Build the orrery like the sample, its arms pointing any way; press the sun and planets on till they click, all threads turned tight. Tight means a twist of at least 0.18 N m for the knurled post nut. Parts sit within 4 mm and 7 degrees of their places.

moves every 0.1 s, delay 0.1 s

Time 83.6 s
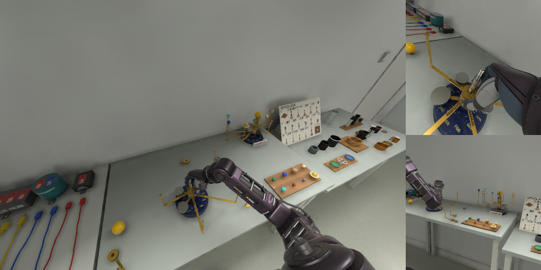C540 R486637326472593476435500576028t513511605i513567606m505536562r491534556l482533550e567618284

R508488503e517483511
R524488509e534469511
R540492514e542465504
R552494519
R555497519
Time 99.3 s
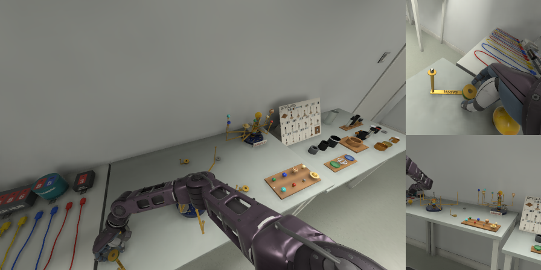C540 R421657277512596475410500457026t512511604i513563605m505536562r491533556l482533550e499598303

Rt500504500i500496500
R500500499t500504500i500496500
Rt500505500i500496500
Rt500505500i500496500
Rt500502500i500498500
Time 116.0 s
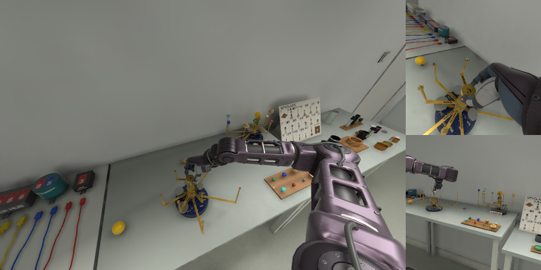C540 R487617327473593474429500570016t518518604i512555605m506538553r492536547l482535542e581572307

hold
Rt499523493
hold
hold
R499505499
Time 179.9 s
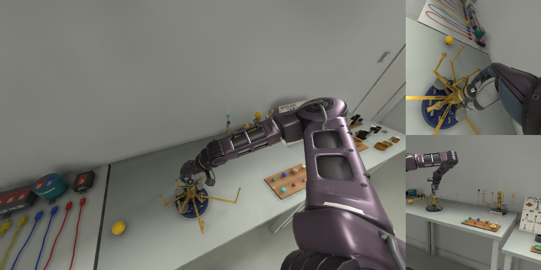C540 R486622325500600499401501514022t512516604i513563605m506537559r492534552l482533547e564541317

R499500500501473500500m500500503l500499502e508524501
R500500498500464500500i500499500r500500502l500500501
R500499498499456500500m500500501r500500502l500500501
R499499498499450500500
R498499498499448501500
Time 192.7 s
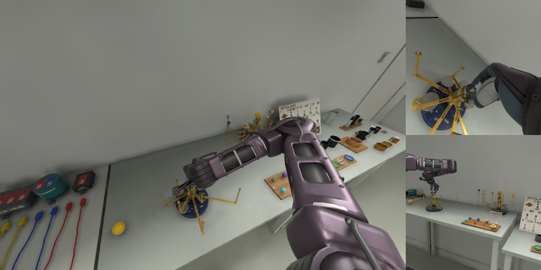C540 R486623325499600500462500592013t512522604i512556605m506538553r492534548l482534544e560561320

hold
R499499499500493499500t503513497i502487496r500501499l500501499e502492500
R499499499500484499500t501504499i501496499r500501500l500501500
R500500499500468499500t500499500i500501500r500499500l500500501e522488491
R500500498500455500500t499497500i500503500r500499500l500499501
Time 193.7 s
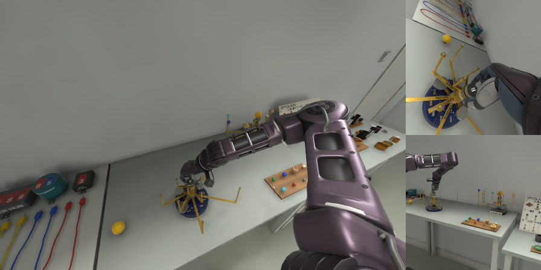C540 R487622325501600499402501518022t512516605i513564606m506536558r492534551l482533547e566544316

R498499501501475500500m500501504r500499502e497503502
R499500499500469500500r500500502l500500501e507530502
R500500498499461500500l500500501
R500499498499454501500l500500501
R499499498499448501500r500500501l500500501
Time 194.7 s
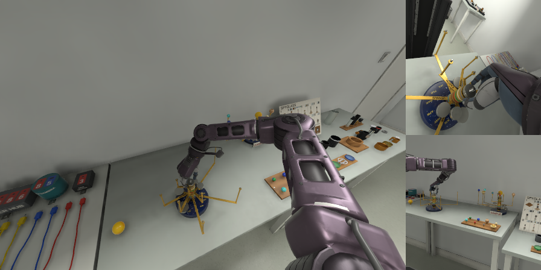C540 R487622325500600499434499425022t512515605i513563606m506537562r492534555l482533549e558558321

Rt501503500i500497500l501500501
R499500500501501500500t501505500i500494500
R499500499t500505500i500494500
R499500499500502500500t500505500i500494500
R499499499500506500500t500501500i500497500e504496499
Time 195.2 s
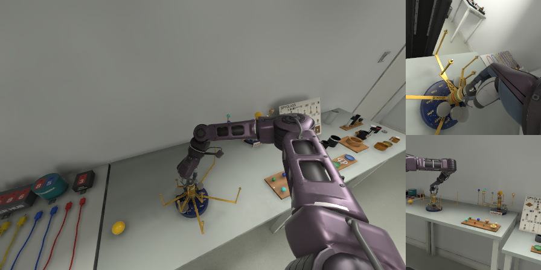C540 R486622325500600500433500426016t513519605i513558606m506537562r492534556l483533550e558558321

R500500499500513500500t501509498i501490497m500500499r500500499l500500499
R500500499500529500500t502517495i503483494m500500497r500500497l500500498
R500500499500544499500t502519495i503482494e527486489
R500499499500546500500t502515496i502485496m500500497l500500498
R500499499501540500500t504516495i502483494m500500497r500500498l500500498
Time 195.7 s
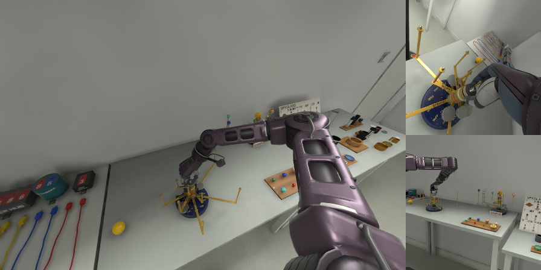C540 R486622325501600500405501468013t510521604i514556605m506537559r492534553l482533548e566553318

R500500499501535500500t505518494i502481493r499500498
R500500498500533500500t506519494i502480493m500500497r499500498l501500498e505486496
R500499498499533500500r500500498e509502496
R500499498500533500500m500500498r500500498l500500498
R500500499500537500500m500500498r500500498
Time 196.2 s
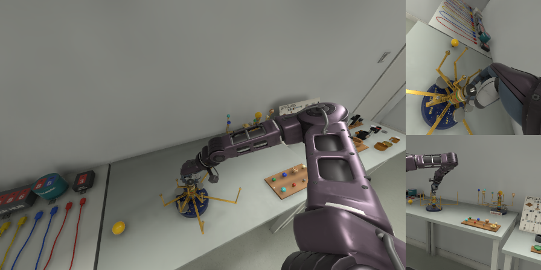C540 R487622325501600499403501523012t510522604i513556605m506537555r492534550l483533545e570550316

R500500499501545500500
R500499499501553500500t507518494m500501498r500501498l500501498
R500499500501558500500e473516513
R500499499501551500500e462503515
R500499499501532500500
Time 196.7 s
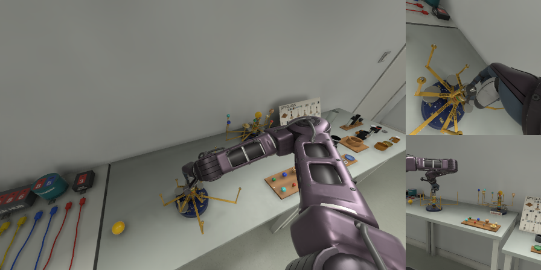C540 R486622325499600499451500587012t511522604i514556605m506538553r492535548l482534543e562558319

hold
R500499499500503499500t508519494r500501499l500501500
hold
R500499499
Rt508517495i502483494
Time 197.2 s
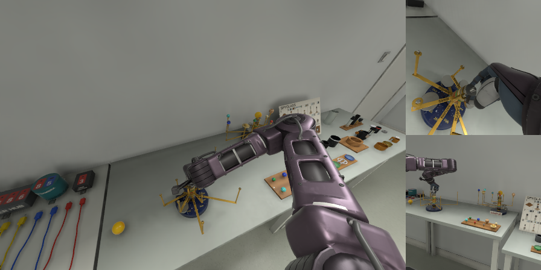C540 R486622325500600500461500592012t511522604i514556605m506538553r492536547l482535543e559558321

R500499499500496500500t503508498i500492498
R500499499500489500500t500499500i500501500
R500500499500474500500t500497500i500503500
R500500498500458499500t500496500i500504500e526486488
R500500498500448500500i500503500
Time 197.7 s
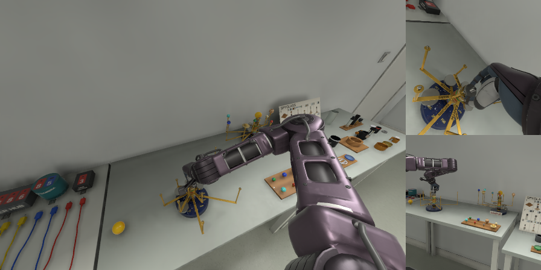C540 R487623325501600500434501575017t511519604i514560605m506538553r492536547l482535543e566556318

R499500498499446500500i500502500
R499499499500453501500e498470497
R498498500500463501500t500499500m500500501r500499501l500499501
R499498501500471501500t501499500m500499504l500500502e484474502
R499499501500474500500i499501500m500500505r500499505l500499504e493495502
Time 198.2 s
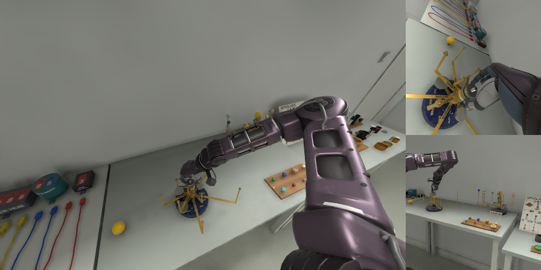C540 R487622325501600499401501512020t511517604i514562605m506538554r492535548l481535544e565542317

R499499500501471500500t501499501m500500505r500499504l500499502e507523501
R499500498500463500500m500500505l501498503e509540502
R500500498499456500500r500500502l501499503
R499499498499450501500m500499503r500500502l501499503
R498499498500449501500
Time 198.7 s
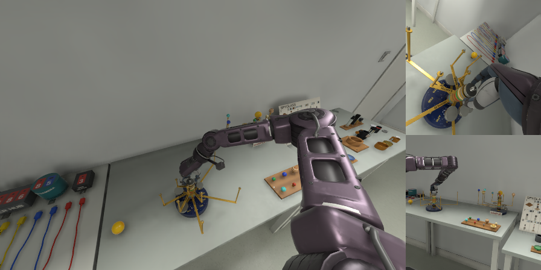C540 R486622325501600500413501451021t512516605i513562605m506537561r492534553l482533549e563555319

R498499498500463501500r500500502l500500501
R499499498500482500500
Rr500500502
hold
R500500499
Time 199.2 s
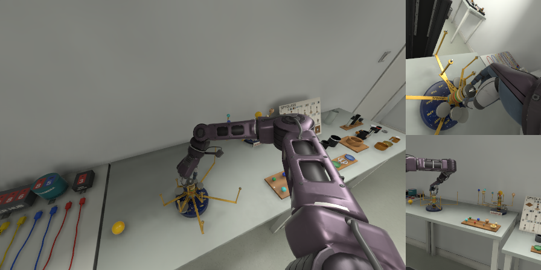C540 R486622325500600500434500425021t512516605i513562605m506537562r492534555l482533550e558558321

Rt501506500i500495500
hold
Ri500495500
Rt500500499i500495500
Rt501509498i501491498r500500499
Rt502520494i503482494m500500498r500500498l500501498
Rt503528490i504475489m500500497r500500497l501500498
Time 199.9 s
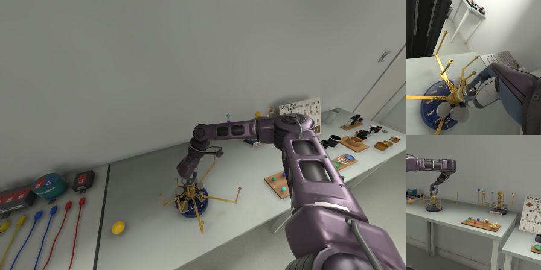C540 R486622325500600500434500425014t513520604i513557605m506537561r492534555l482533549e558558321

Rl501500498
Rm500500497r500500498l501500498
Rt502520494i501482494m500500497r500500498l500500498
R499499499500503500500t501512497i500490497r500500498l500500498
R499499499500508500500m500500497r500500498l500500498
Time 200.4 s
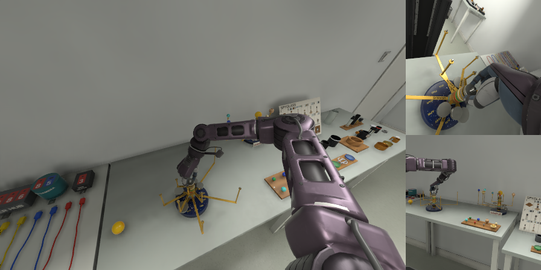C540 R486622325500600500433500426013t513521604i514557605m506537557r492534551l482533546e558558321

R499499499501519500500t502514497i501488497r500500498e514494496
R499500499501534500500t502513497i501488497m500500498r499500498l500501498
R500500499500544500500m500501498r499501498e523483490
R500500498500545500500t503514497i501488497
R500499499500542500500t505516495i501485495r500501499l500501499
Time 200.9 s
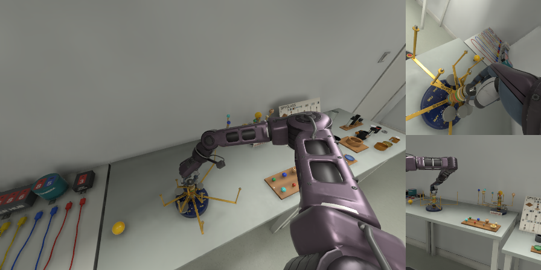C540 R486622325501600500404501471012t510522604i514556605m506537553r491534548l482534544e566553318

R500499499500539500500t507518495i502482494r500501499e510486494
R500500499499536500500t508521494i502480493e514506494
R499500499500536500500t509523492i503478491r500501499e514524495
R500500499500541500500t511525491i502476490r500501499
R500499500501547500500t513525491
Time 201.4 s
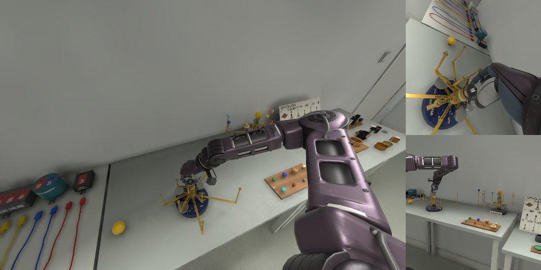C540 R486623325501600499406501533010t506524603i520555605m506538553r492536547l482535543e571556315

R499498499501537501500t514524491i497476489
R498498498501519501500t516523491i493475488
Rt519523491
Rt520524490i497476489
Rt520526489i501477490
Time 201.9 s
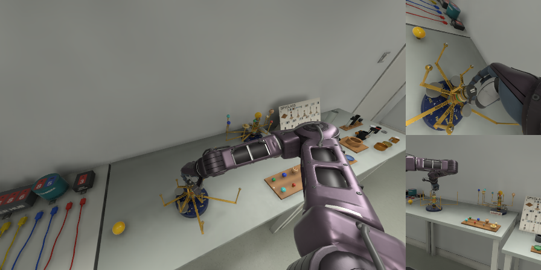C540 R486623325499600500421500562011t507522604i515555605m506538553r492536547l482535543e571561316

hold
Rt515527489i502478491
R500499498
Rt509526489i504478492
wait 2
R500499498500508500500
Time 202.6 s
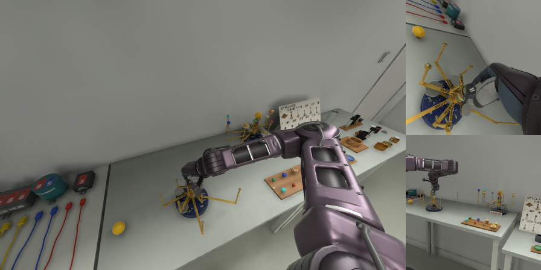C540 R487623325500600500421500562012t515523604i513557605m506538553r492536547l482535543e570561315

R499499498500516500500
R499499498500521500500t508525490i504476491
R499499499500521500500
R499499499500514500500i502475489
Ri497473487
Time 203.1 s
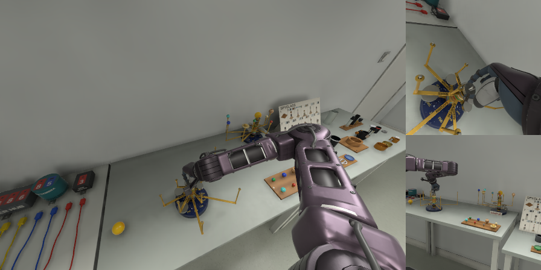C540 R487623325499600500441500581012t514523604i519556606m506538553r492536547l482535543e566564317

Rt510525490i499474488
Ri504477491
hold
R500499498501504499500
R500499498500510499500e491498504
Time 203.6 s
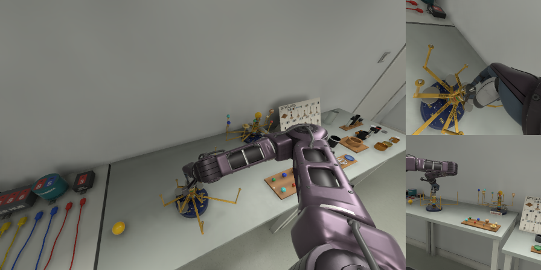C540 R487623325500600500442500581013t514522604i512557605m506538553r492536547l482535543e566564317

R500499498500516500500e485495506
R500498498500518500500e482492507
R500499498501514500500e486492506
R500499499501508500500
hold
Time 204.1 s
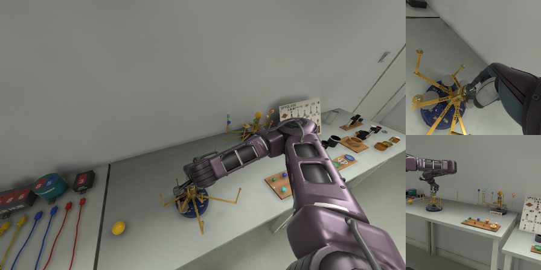C540 R487622325500600500460500592013t513522604i513557605m506538553r492536547l482535543e560560320

hold
Rt507520494i502482494
Rt503507499i500494499
Rt500499500i500501500e498494501
Rt501497500i500503500
Rt501495500i500505500
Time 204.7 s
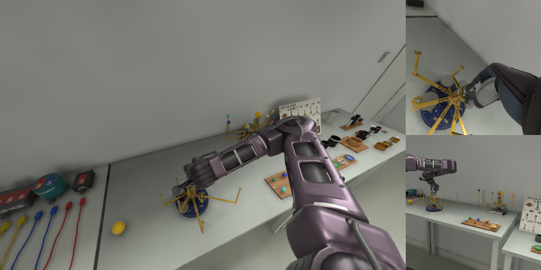C540 R487622325500600500461500592016t512520604i513559605m506538553r492536547l482535543e559559320

Rt501482500i500517500m500499504r500500503l500500502
Rt500478500i500523500m500499506r500499503l500499503
Rt500483500i500516500m500499506r500498506l500498505
Rt500492499i500506499m499500505r500499504l500499503
Rr500500503l500500503
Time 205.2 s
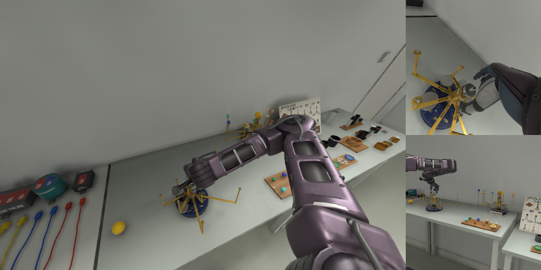C540 R487622325500600500462500592047t513498605i513580606m506536560r492534552l482533547e559559320

Rm500500502r500500502l500500501
R499499499l500500501
R499497499m500500501r500500502l500500501e499493501
R499491499
R499483498r500500501l501500501e497474500
R497470498e496458499
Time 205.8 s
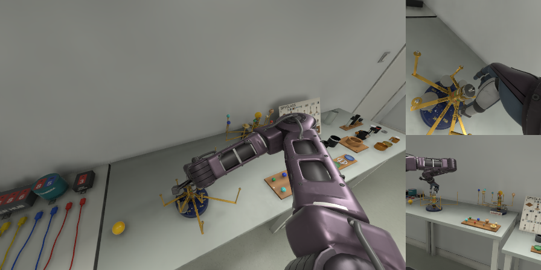C540 R487621325500600500462500592048t513498604i513580605m505536562r492534555l481533549e559555321

R492462496499498500500e491447496
R476469489499494500500e477459499
R460484482500489499500e462478505
R450501479500486499500e451496508
R448510478500486500500e448504507
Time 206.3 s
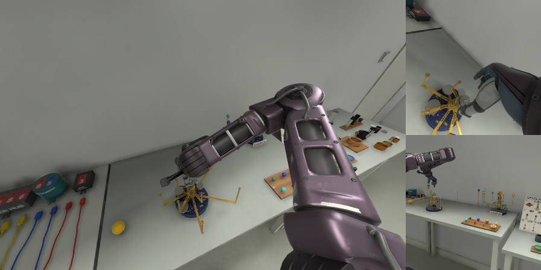C540 R476608321500600500453500588048t513498604i513580605m505536562r492534555l482533549e544539322

R448515478500486500500
R449515477500486500500
R449515477500486500500
R449515477500485501500
R449516478500486501500
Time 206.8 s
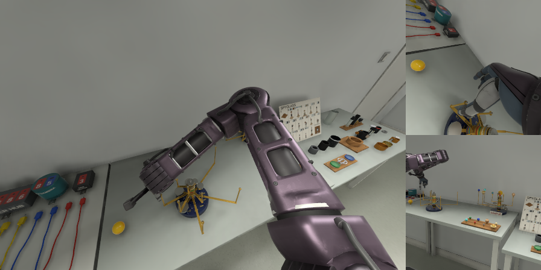C540 R451615310501600500433501574048t513498604i513580605m505536562r492534555l482533549e520545322

R449516477500486501500
R449517477500486501500
R451519478500486501500
R455525481500487501500
R462533484501489501500
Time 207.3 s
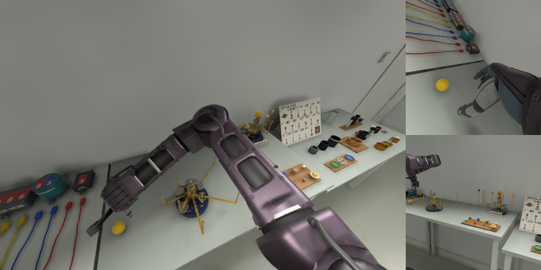C540 R427624299500600499417501556048t513498604i513580605m505536562r492534555l482533549e500555316

R476541489501493500500e487552490
R489544495e502564493
R499537500e511556495
R502525501e509538495
R501513500
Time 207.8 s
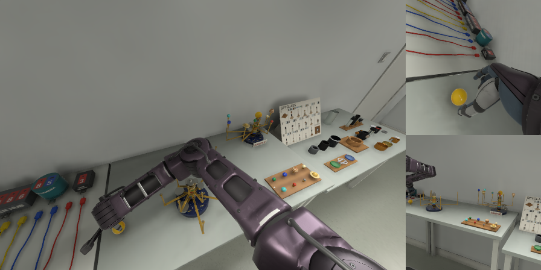C540 R418642296501600500413501549048t513498604i513580605m505536562r492534555l482533549e498578312

hold
hold
hold
hold
R501506499t500507500i500493500
R501513499
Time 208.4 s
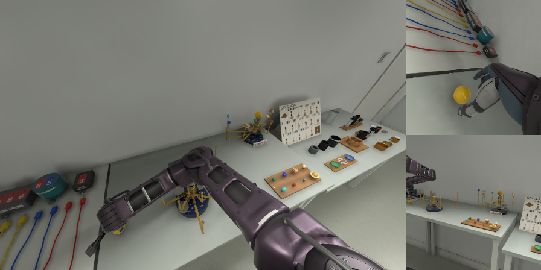C540 R418644296500600500413500549048t513498604i513580605m505536562r492534555l482533549e498581312

R500517498t500507500i500494500e503518494
R500515498t500506500i500494500e505521493
R500512499t500506500i500494500
R500508500i500494500
Rt500504500i500495500
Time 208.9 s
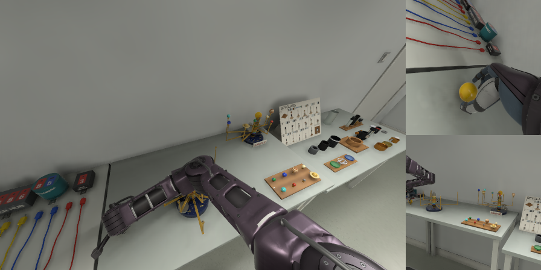C540 R418651296500600500413500549031t513509604i513569605m505536562r492534555l482533549e499588309

R500501499t500504500i500495500
Rt500504500i500495500
Rt500504500i500495500
Rt500503500i500498500
Rt501509499i501492499m500500498r500500498l500500499
Rt501516498i501486497m500500497l500500498
Rt501517498i502484497r500500497
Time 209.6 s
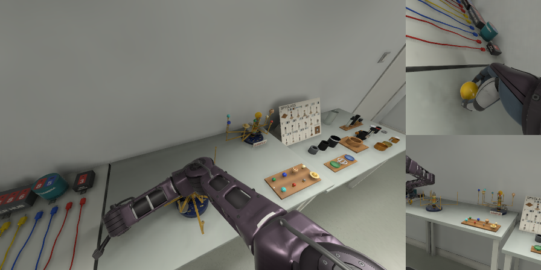C540 R419652296500600500413500549024t513513604i513564605m505537561r492534554l482533549e499588309

Rt501517497i502483496m500500497l501500498
Rt501517497r500500498l501500498
Rm500500497r500500498
R499500500r500500498l500500498
hold
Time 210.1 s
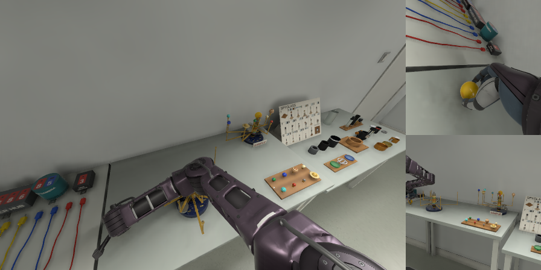C540 R418652296500600500413500549023t513514604i513563605m505537557r492534551l483533546e499588309

Rm500500498r500500498l500500498
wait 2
R500492499m500501498r500501498l500501499
R501482499
R503467501
R507455502e507473515
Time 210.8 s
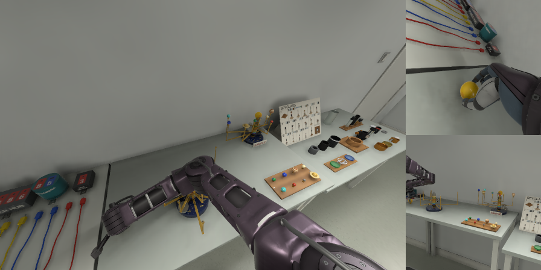C540 R419648296500600500413500549024t513514604i513563605m505538553r492535548l482534543e500585311

R513448505500499500500e513468518
R520447507499498500500r499501499l500501499e518464519
R527449511499498499500
R533453514500497499500
R539459516500497499500
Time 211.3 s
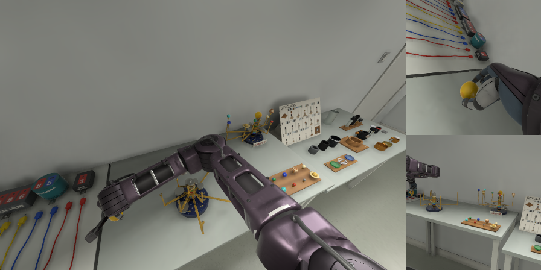C540 R427623300500600500412500547024t513514604i513563605m505538553r491536547l482535542e511569320

R543464517499497499500
R546469519499497499500e553474511
R548473520499496499500
R550476521500496498500
R551477521499496498500
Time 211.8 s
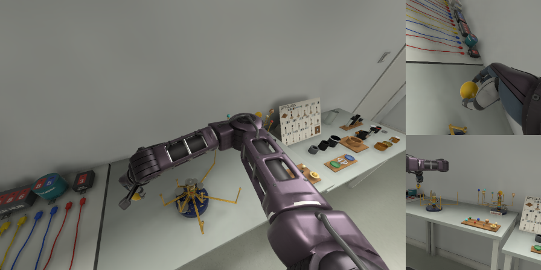C540 R449607309501600499409501542024t513514604i513563605m505538553r491536547l482535542e536557325

R551479521499496498500
R551482521499496499500
R552487521500496499500
R551494521500496499500e554497480
R543509518500497498500e545502481
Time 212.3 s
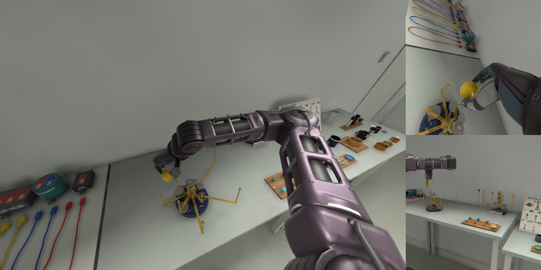C540 R475598320503600499407503536024t513514604i513563605m505538553r491536547l482535542e565554318

R533523514499498498500
R518527508
R507521503
R500513499
R499505498
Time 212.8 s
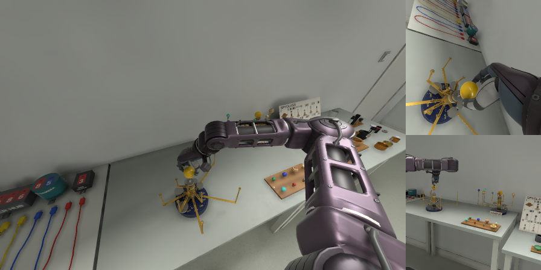C540 R486607325504600498406505534024t513514604i513563605m505538553r491536547l482535542e573557314

hold
hold
R499501499
R498503499
R498505499
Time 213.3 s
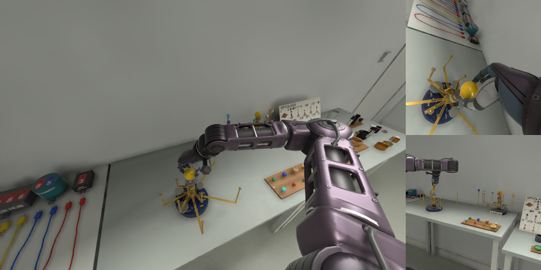C540 R486609325504600498406505534024t513514604i513563605m505538553r491536547l482535542e573558314

R498506499
R499506499
R499506499
R500504499
hold
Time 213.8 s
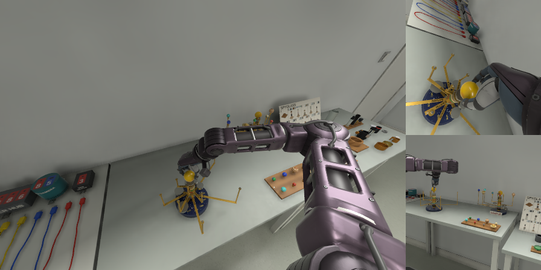C540 R486611325504600498406505534024t513514604i513563605m505538553r491536547l482535542e573559314

R500500499
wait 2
Rt501509499i500491499
Rt500501500i500499500
Rt500498500i500502500
Rt500496500i501504500
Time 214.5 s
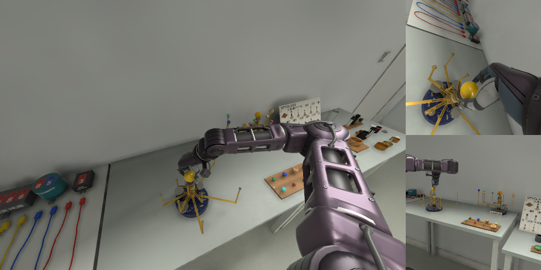C540 R486612325504600498406505534025t513513605i513564605m505538553r491536547l482535542e573559314

Rt500495500i500505500m500499502r500500501l500499501
Ri500505500m500500505r500499505l500498504
Rt500498500i499503500m500500505r500499504l500499503
Rm500500505l501499505
R499492499501500502500m500500504r500498503
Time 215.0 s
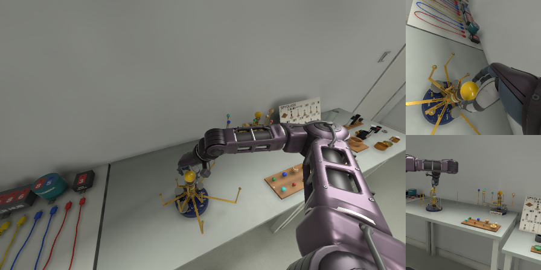C540 R486612325505600498406505534033t512508605i513570605m505537557r491535550l481534545e573559314

R499480499502500504500m500499504l501499503
R500477499502500504500r500499503l500499502
R500486499l500500502
hold
R499499499r500501501
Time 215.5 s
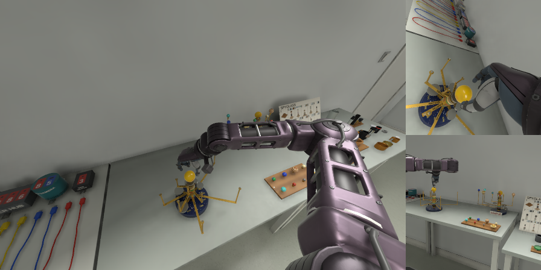C540 R486605325500600500406500534033t512508605i512570605m505536562r491533554l482533550e575557313

hold
Rt500506500i500494500
Rt500512500i500488500
Ri500488500
Rt500511500i500488500
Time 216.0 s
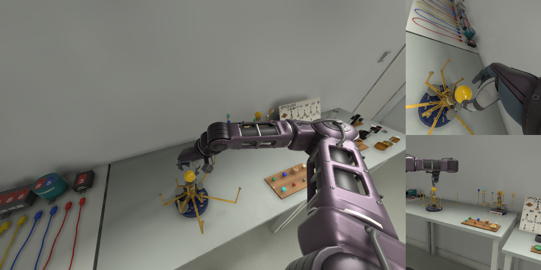C540 R486605325500600500406500534021t512515605i512563605m505536562r491534555l482533550e575557313

Rt500510500i500494500
Rt500503500i500494500
Rt500504500
Rt500504499i501494499
Rt501513496i502486495m500500498r500500498l500500498
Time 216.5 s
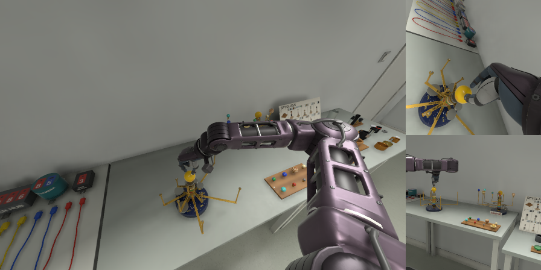C540 R486605325500600500406500534007t513525605i513553606m505536562r491534555l482533550e575557313

Rt500501500i500500499m500501500r500500501l501500500
R499500499i499504501r500500501
Rm500500501l500500501
R499501499
hold
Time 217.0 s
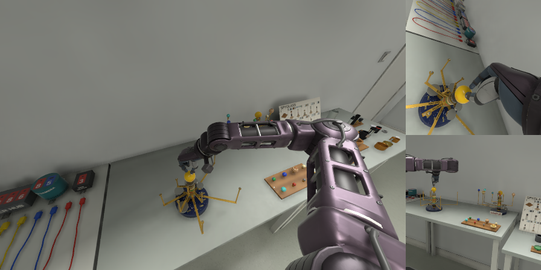C540 R486605325500600500406500534004t513527604i513551605m505537562r492534556l482533550e575557313

hold
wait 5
R500501500
hold
R499502499
R499505499
